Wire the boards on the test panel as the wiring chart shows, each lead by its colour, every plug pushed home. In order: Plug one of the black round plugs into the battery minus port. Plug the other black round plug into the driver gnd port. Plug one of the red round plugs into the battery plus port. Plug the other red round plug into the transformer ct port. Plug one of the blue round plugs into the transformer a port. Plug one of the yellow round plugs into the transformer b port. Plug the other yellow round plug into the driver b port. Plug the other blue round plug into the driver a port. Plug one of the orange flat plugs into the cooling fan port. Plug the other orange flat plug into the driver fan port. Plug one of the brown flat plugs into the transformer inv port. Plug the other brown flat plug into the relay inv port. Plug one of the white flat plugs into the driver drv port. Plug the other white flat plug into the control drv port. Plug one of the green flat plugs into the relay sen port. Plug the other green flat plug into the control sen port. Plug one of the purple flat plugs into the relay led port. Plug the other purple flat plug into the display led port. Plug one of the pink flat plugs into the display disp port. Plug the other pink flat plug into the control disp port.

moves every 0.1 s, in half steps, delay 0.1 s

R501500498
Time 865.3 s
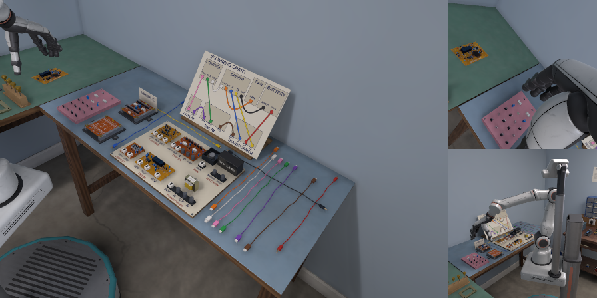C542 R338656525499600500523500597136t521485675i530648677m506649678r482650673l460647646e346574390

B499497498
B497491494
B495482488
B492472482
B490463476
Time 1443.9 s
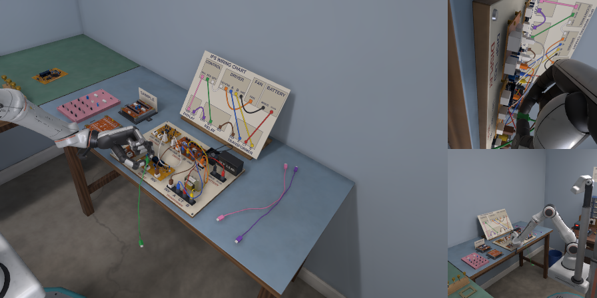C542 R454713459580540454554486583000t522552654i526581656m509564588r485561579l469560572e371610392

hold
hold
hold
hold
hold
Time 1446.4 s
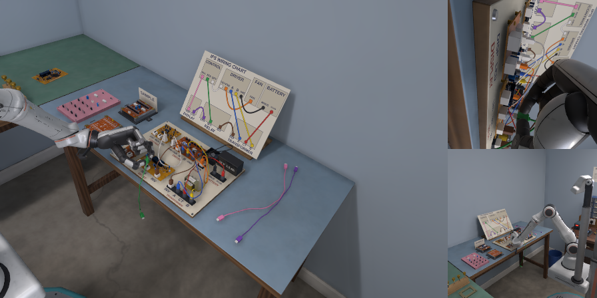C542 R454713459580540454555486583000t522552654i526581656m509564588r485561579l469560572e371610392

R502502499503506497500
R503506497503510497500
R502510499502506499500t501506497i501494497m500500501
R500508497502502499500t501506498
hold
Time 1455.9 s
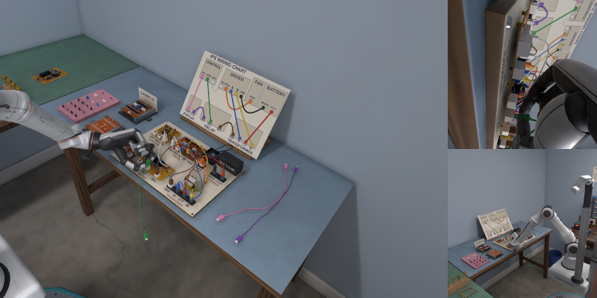C542 R455715459578539451558484580000t521552654i526580656m509564588r485561579l469560572e372613396

hold
hold
hold
hold
hold
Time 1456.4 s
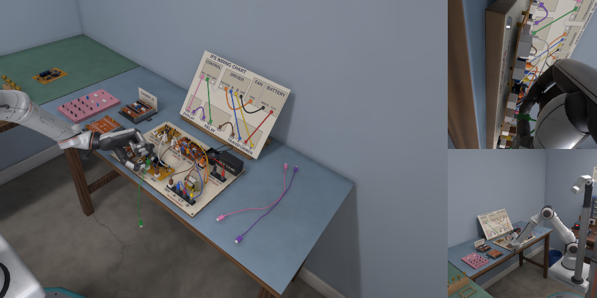C542 R455715459578539451558484580000t521552654i526580656m509564588r485561579l469560572e372613396

hold
hold
hold
hold
hold
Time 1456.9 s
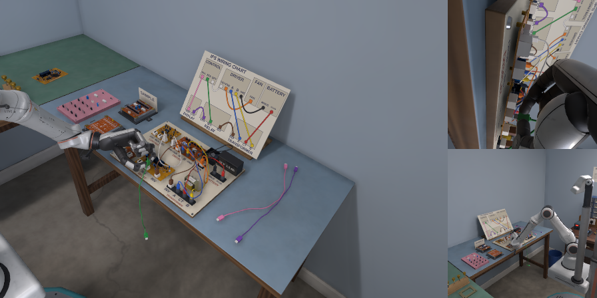C542 R455715459578539451558484580000t521552654i526580656m509564588r485561579l469560572e372613396

hold
hold
hold
hold
hold
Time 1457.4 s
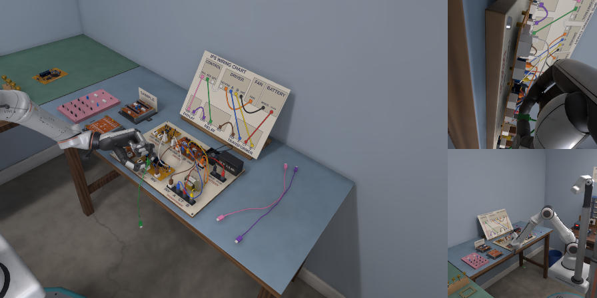C542 R455715459578539451558484580000t521552654i526580656m509564588r485561579l469560572e372613396

hold
hold
hold
hold
hold
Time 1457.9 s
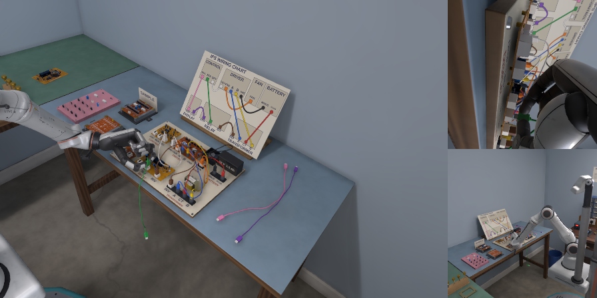C542 R455715459578539451558484580000t521552654i526580656m509564588r485561579l469560572e372613396

hold
hold
hold
hold
hold
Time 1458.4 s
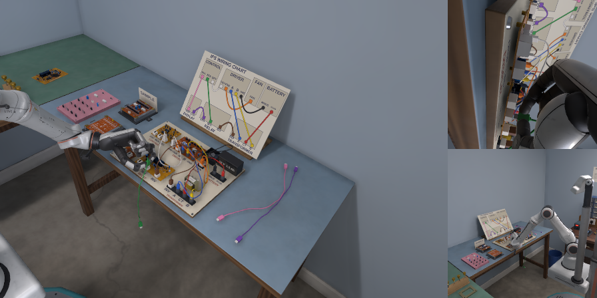C542 R455715459578539451558484580000t521552654i526580656m509564588r485561579l469560572e372613396

hold
hold
hold
hold
hold
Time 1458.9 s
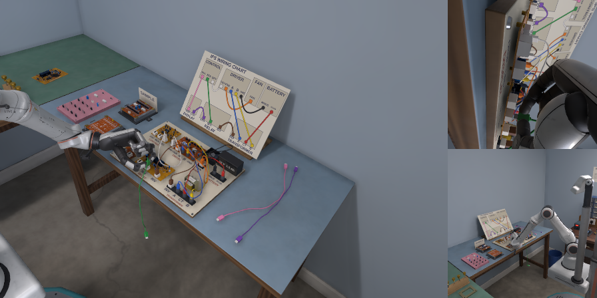C542 R455715459578539451558484580000t521552654i526580656m509564588r485561579l469560572e372613396

hold
hold
hold
hold
hold
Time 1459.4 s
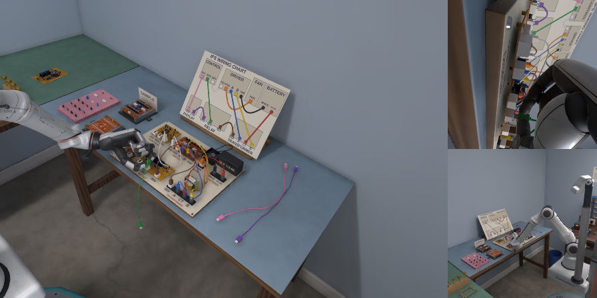C542 R455715459578539451558484580000t521552654i526580656m509564588r485561579l469560572e372613396

hold
hold
hold
hold
hold
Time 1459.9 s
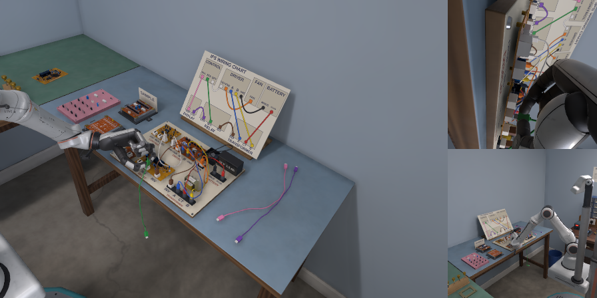C542 R455715459578539451558484580000t521552654i526580656m509564588r485561579l469560572e372613396

hold
hold
hold
hold
hold
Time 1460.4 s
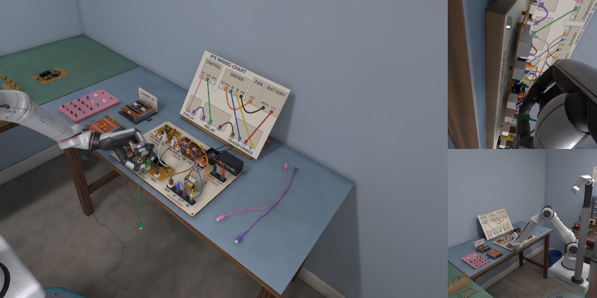C542 R455715459578539451558484580000t521552654i526580656m509564588r485561579l469560572e372613396

hold
hold
hold
hold
hold
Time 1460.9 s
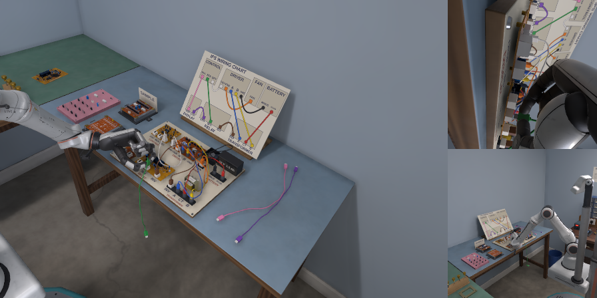C542 R455715459578539451558484580000t521552654i526580656m509564588r485561579l469560572e372613396

hold
hold
hold
hold
hold
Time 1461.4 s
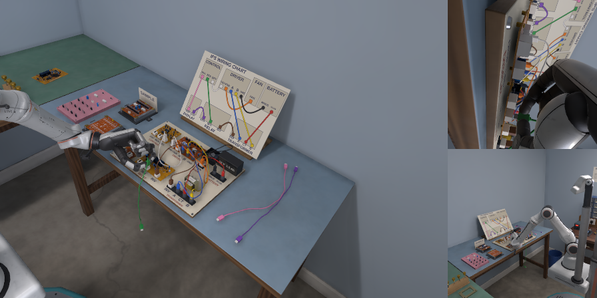C542 R455715459578539451558484580000t521552654i526580656m509564588r485561579l469560572e372613396

hold
hold
hold
hold
hold
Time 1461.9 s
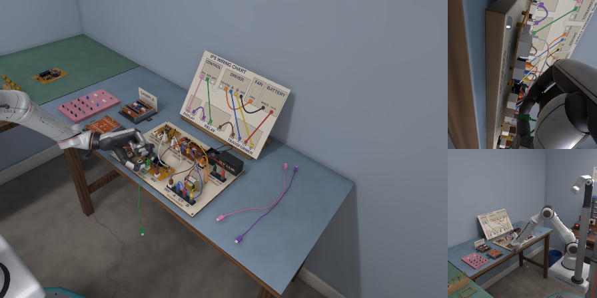C542 R455715459578539451558484580000t521552654i526580656m509564588r485561579l469560572e372613396

hold
hold
hold
hold
R499500498
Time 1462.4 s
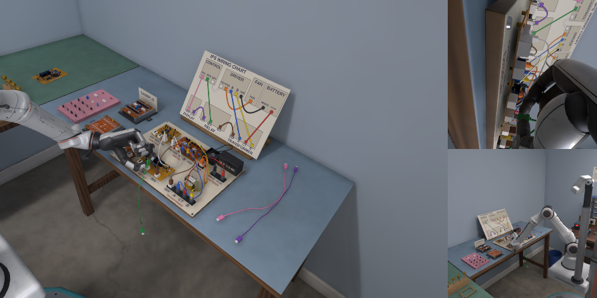C542 R455715459578539451558484580000t521552654i526580656m509564588r485561579l469560572e372613396

R499502498
R499504498
R500504497
Rt502506498m500500501
Rt503508497i501493496
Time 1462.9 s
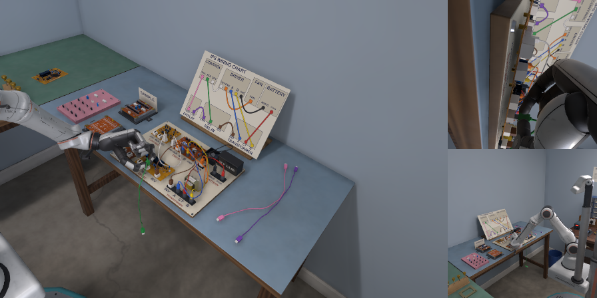C542 R455716459578539451558483580000t520552654i526580656m509564588r485561579l469560572e372613396

Rt503509496i501491495
Rt503510496i502490495
Rt503512495i502489494
Rt503513495i502488494
hold
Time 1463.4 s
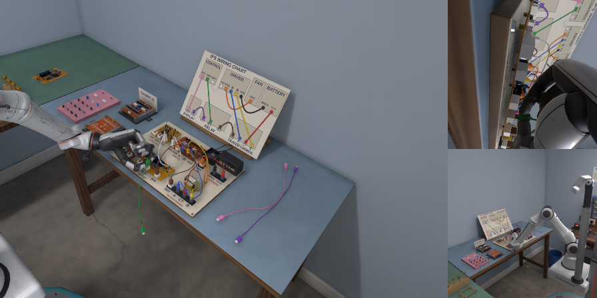C542 R455716459578539451558483580000t520553654i526580656m509564589r485561579l469560572e372613396

Ri502488493
hold
hold
R499498496
R499494496501502502500
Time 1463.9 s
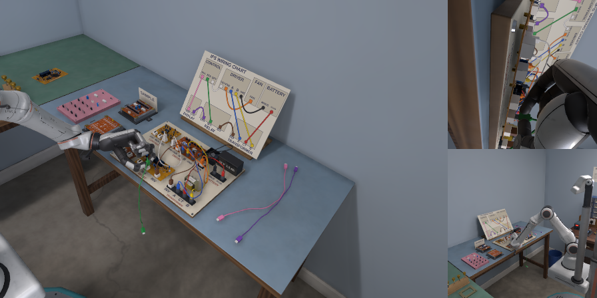C542 R455716459578539451558484580000t520553654i526580656m509564589r485561579l469560572e372613396

R496494495507502502500t503510496i502489495
R495494497512500506500t503506498i502493497m500500499
Rt503505498i501495498
R499498496504500502500t503506498i501494497
Rt502506498i500495497
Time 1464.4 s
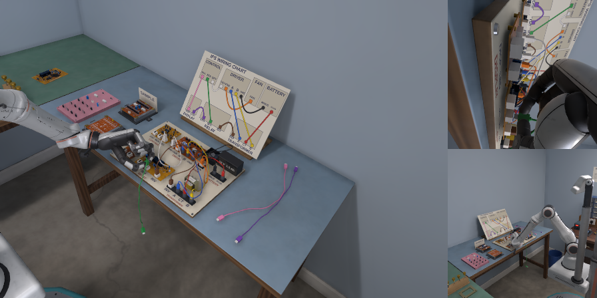C542 R454716459577544453559481578000t521552654i526580656m509564588r485561579l469560572e372612394

Rm500500501
hold
hold
hold
hold
